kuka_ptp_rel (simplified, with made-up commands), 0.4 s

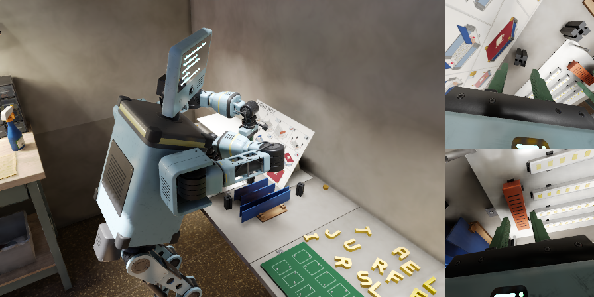R joints 110 4 -101 119 69 -88 117, 335 36 911, 26 0 -96, 0 100 0, 38. L joints 114 24 -91 88 -89 90 -4, 534 102 980, 1 0 -100, -92 -38 -1, 43. Torso joints 444. Base. Camera -341 -1061 1842, 46 73 -51, 85 -53 1

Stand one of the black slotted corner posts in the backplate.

R: PTP_REL {A1 0.83, A2 0.17, A3 1.36, A4 0.42, A5 1.39, A6 -0.83, A7 -0.19}
L: PTP_REL {A1 -1.85, A2 0.11, A3 -0.78, A4 0.30, A5 -1.32, A6 -1.62, A7 0.21}
